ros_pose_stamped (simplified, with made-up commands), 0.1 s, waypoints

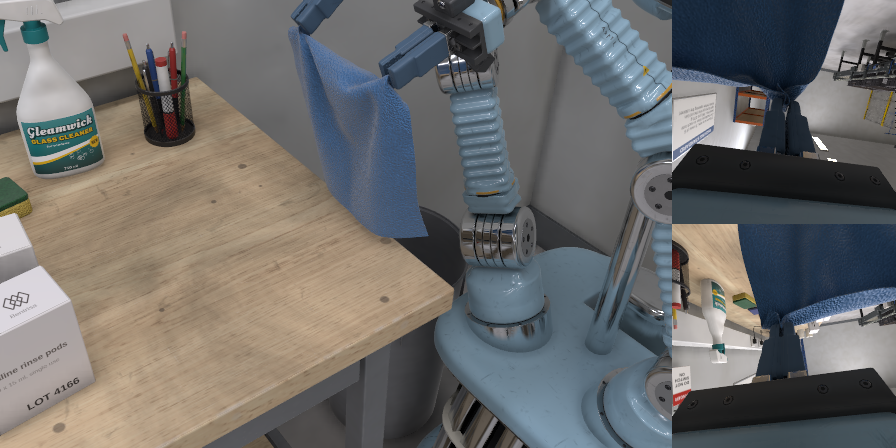R 423 -278 1156, 78 0 -62, 0 100 0, 3. L 419 -103 1154, 94 0 -34, 0 100 0, 7. Camera 912 467 1529, -46 -64 -62, -81 58 1
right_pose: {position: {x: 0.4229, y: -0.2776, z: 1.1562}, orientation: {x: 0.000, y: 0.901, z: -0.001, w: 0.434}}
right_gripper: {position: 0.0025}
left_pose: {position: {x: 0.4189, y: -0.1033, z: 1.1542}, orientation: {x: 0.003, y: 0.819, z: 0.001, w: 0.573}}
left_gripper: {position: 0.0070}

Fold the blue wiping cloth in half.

right_pose: {position: {x: 0.4798, y: -0.2779, z: 1.1121}, orientation: {x: 0.000, y: 0.921, z: -0.001, w: 0.390}}
right_gripper: {position: 0.0057}
left_pose: {position: {x: 0.4754, y: -0.1034, z: 1.1114}, orientation: {x: 0.001, y: 0.848, z: 0.000, w: 0.531}}
left_gripper: {position: 0.0050}
